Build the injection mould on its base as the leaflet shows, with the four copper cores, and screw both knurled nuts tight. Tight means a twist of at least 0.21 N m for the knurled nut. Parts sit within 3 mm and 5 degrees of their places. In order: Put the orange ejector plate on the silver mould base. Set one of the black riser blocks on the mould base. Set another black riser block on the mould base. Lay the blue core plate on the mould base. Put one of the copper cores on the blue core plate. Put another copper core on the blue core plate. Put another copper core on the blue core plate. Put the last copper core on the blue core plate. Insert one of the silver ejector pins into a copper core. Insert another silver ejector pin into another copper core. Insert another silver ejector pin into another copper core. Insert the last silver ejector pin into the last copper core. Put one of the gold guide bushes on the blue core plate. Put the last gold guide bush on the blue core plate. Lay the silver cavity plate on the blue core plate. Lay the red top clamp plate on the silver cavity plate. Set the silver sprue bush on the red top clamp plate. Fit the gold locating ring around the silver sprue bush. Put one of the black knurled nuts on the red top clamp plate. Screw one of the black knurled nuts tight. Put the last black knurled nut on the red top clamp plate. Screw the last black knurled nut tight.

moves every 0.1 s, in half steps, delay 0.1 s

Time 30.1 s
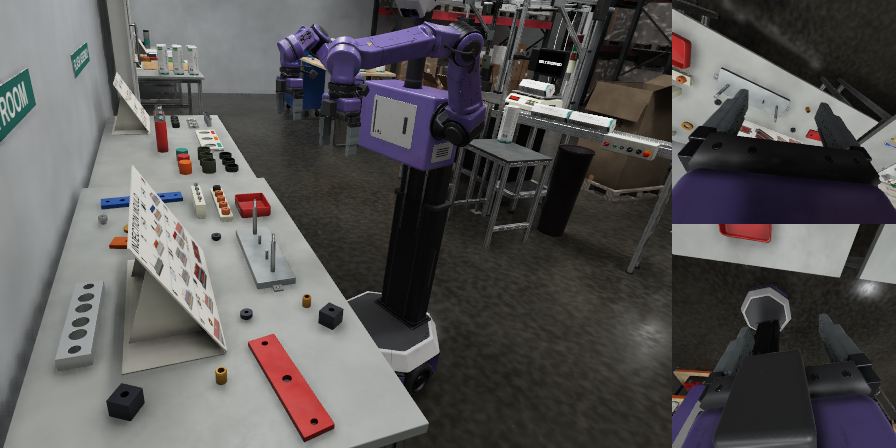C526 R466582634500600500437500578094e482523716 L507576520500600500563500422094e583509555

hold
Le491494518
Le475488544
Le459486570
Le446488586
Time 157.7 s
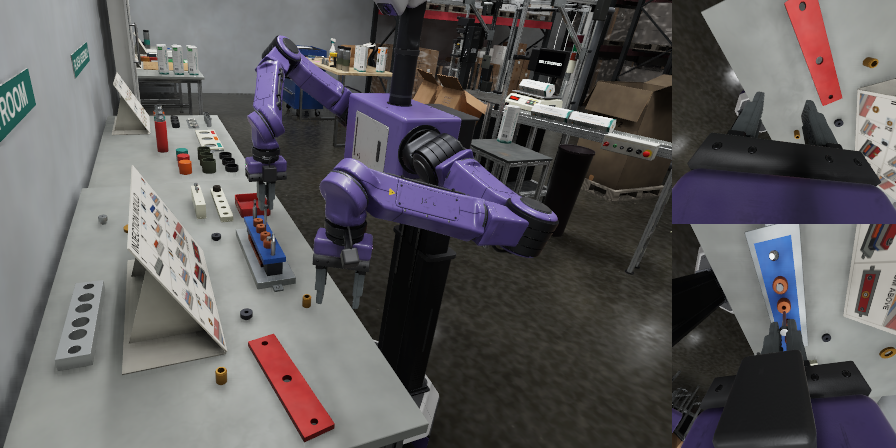C526 R464616510500600500407500463012e463529588 L510614411500600500401500512054e591576426

R500514500
hold
hold
hold
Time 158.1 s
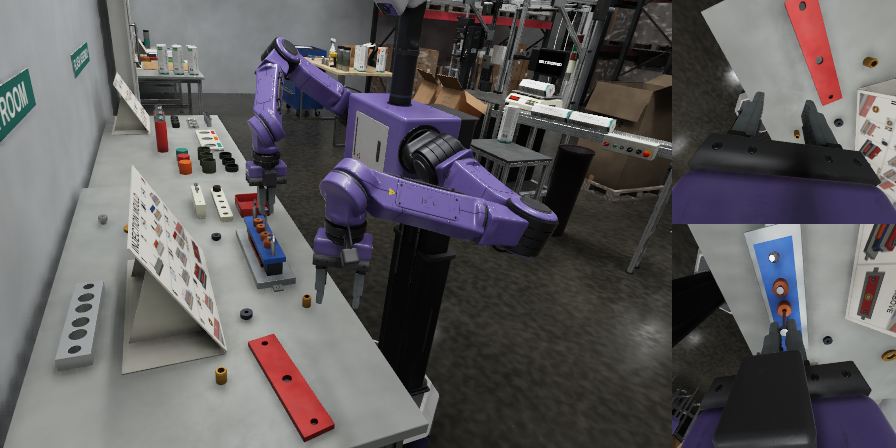C526 R464618509500600500407500463012e463530587 L510614411500600500401500512054e591576426

hold
R498506501
R500514503502500499500
R500522503
R498528501
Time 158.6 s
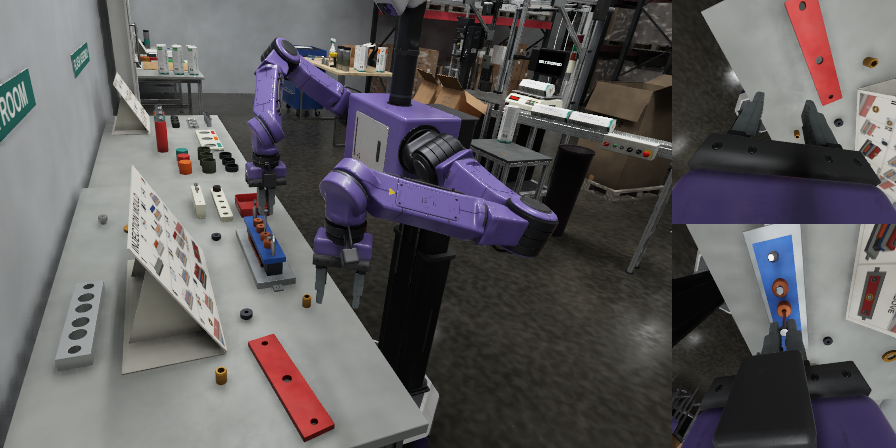C526 R464619510501600501407501463012e463530587 L510614411500600500401500512054e591576426

R500540500
R500550500
R500556500e490526485
R500554500e490528488
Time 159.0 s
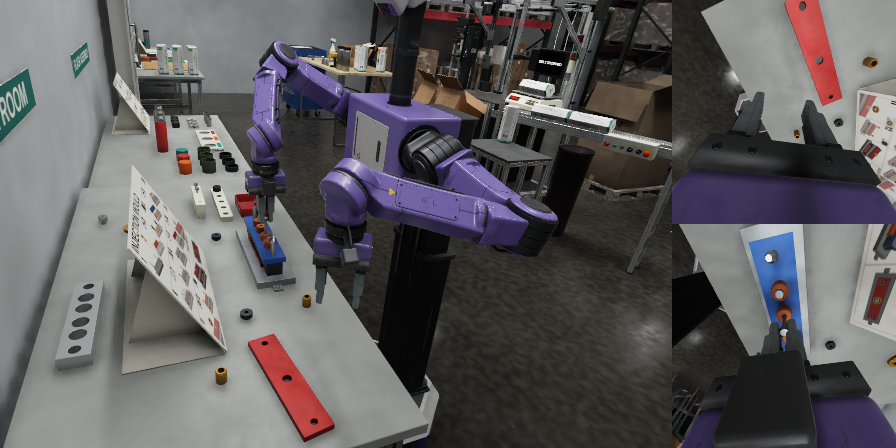C526 R464626510501600501407501463012e461534584 L510614411500600500401500512054e591576426

R501546502
R501534502
R501526502
R500518500
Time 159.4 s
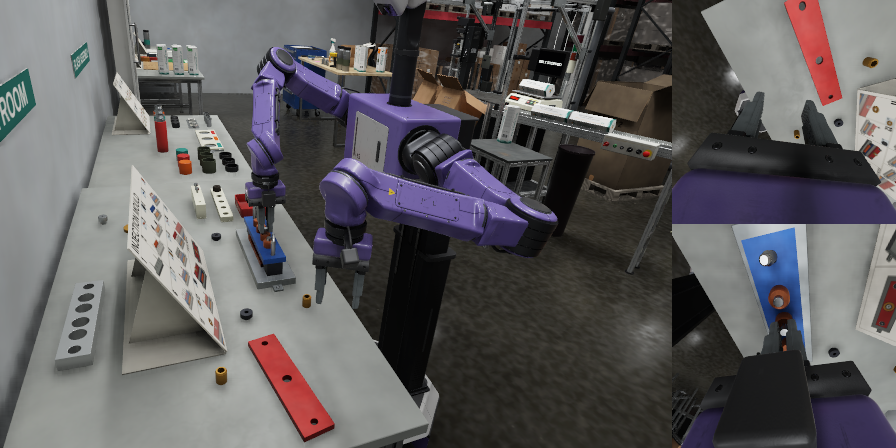C526 R464633510501600501407501463012e460537583 L510614411500600500401500512054e591577426

hold
hold
hold
R500502500500500500516
hold
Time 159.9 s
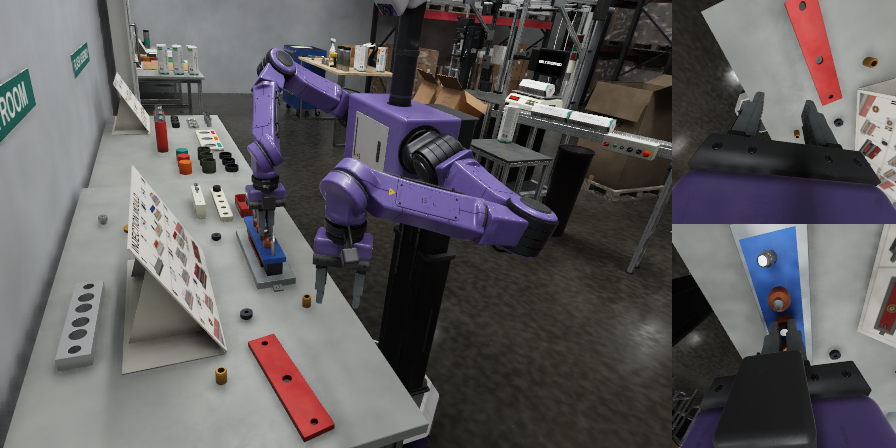C526 R464634510501600501407501463012e460537582 L510614411500600500401500512054e591577426

hold
hold
R500498503
R500484503
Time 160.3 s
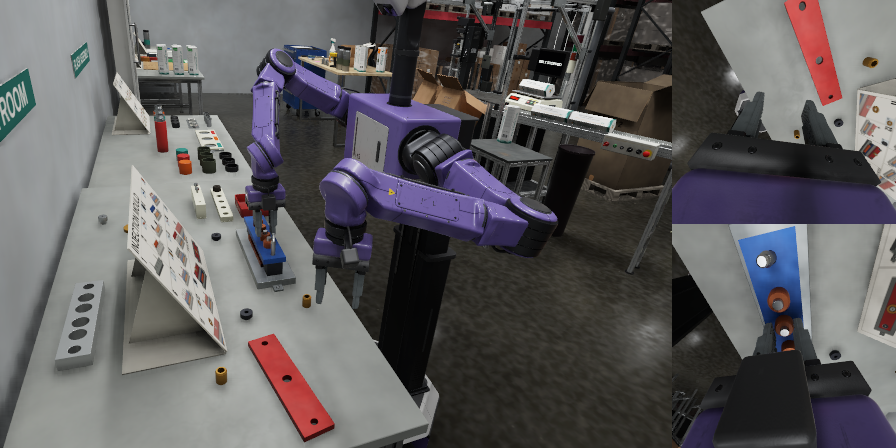C526 R464634510501600501407501463028e460537582 L510614411500600500401500512054e591577426

R495468507
R481452524
R461446548
R438448575e486478587
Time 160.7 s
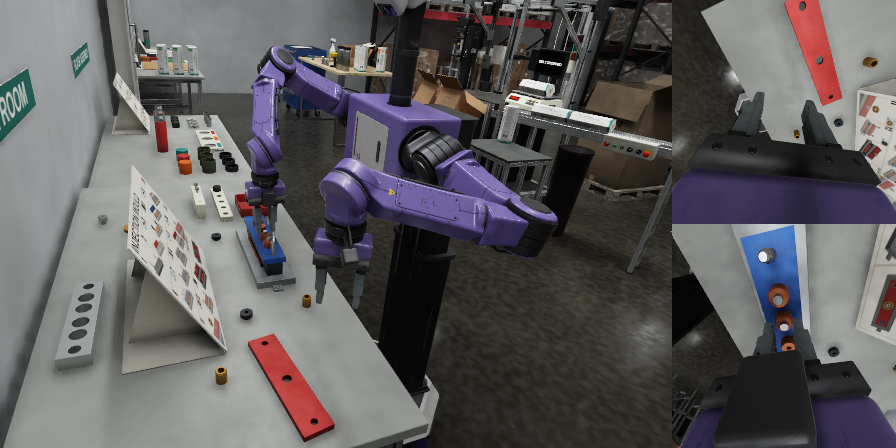C526 R463631510501600501407501463028e461535584 L510614411500600500401500512054e591577426

R421454596e483484605
R409464609e482494616
R404472616e488500617
R402480620501500502500e492508616
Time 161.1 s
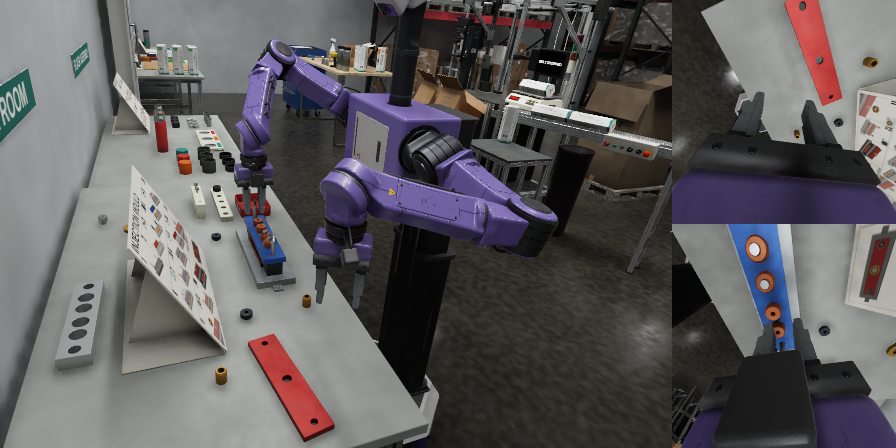C526 R451622525501600500407501463028e458532603 L510614411500600500401500512054e591577426

R402484620
R402488620
R401492621
R399496623500500500500e507528596
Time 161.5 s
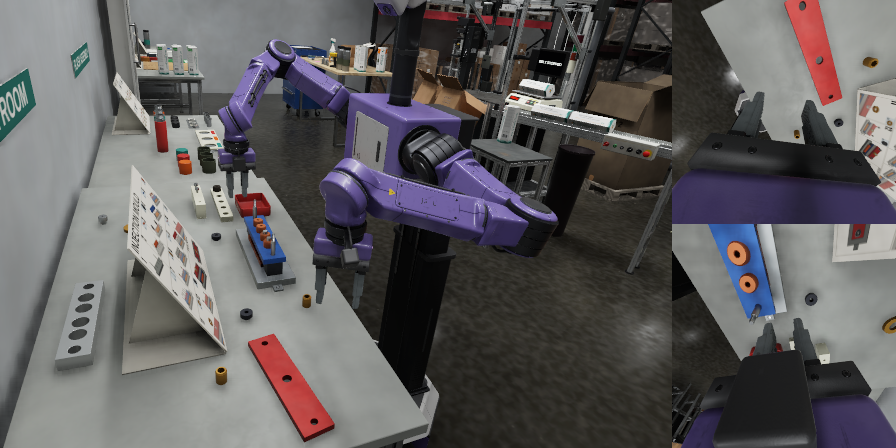C526 R436620543500600500407500463028e458534620 L510614411500600500401500512054e591577426

R399498623e507534590
R401504621e508536582
R401506621e509536570
R401512621e509536560
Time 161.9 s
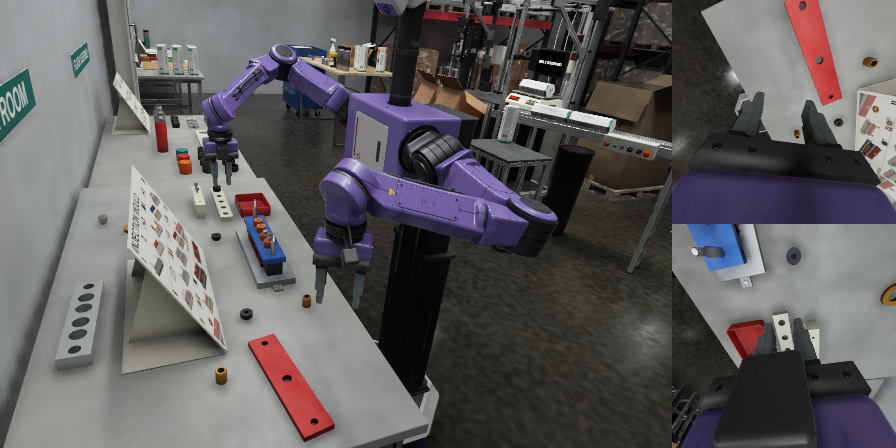C526 R421620561501600500407500463028e459539633 L510614411500600500401500512054e591576426

R401514621e508540553
R402522620e506536542
R405528617e503536532
R415538604e499534521
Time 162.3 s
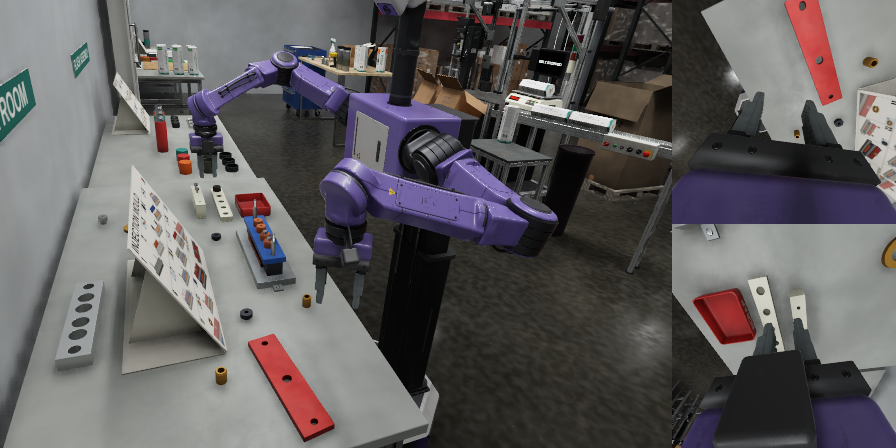C526 R407621577501600500407501463028e460544639 L510614411500600500401500512054e591577426

R431544586e496536514
R452544558
R473542533
R487534516
